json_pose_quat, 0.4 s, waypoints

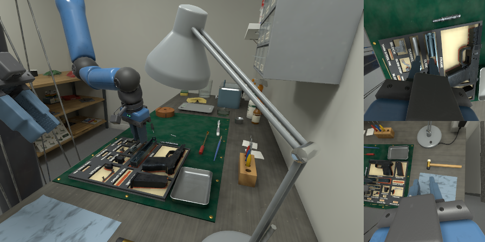R 467 -306 241, 62 15 -77, 24 -97 0, 27. L 459 61 63, 5 25 -97, 94 -35 -4, 23. Base. Camera 765 -539 374, -23 91 -34, 96 26 5
{"right": {"position": [0.467, -0.306, 0.241], "rotation": [0.042, -0.933, -0.113, -0.339], "gripper": 0.027}, "left": {"position": [0.459, 0.061, 0.063], "rotation": [0.090, -0.815, -0.565, -0.090], "gripper": 0.023}, "base": [0.000, 0.000, 0.000]}

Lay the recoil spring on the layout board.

{"right": {"position": [0.468, -0.306, 0.241]}, "left": {"position": [0.495, 0.102, 0.070], "rotation": [0.060, -0.928, -0.364, -0.059], "gripper": 0.017}}
